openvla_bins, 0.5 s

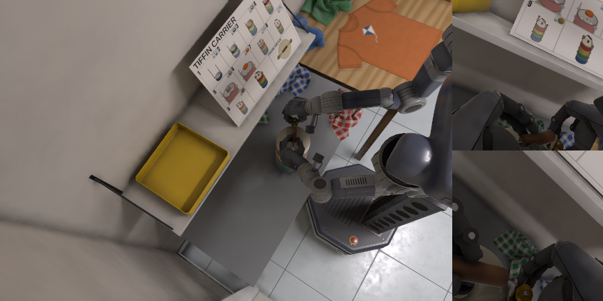R 265 -119 1324, 13 34 93, -88 -40 27, 17, tips 6 28 123, 26 57 125, 8 62 125, -10 43 56, -22 42 51. L 251 -41 1247, 27 -66 70, 96 18 -20, 10, tips 15 -35 124, 24 -59 125, 6 -60 125, -10 -43 56, -22 -42 51. Base. Camera 1484, -13 -34 -93

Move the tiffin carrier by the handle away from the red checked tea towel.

128 128 128 128 128 128 93 134 124 129 127 138 129 126 134 128 128 127 134 128 126 132 128 128 128 128 128 128 0 128 128 128 128 128 128 128 128 128 128 128 128 128 128 128 128 128 128
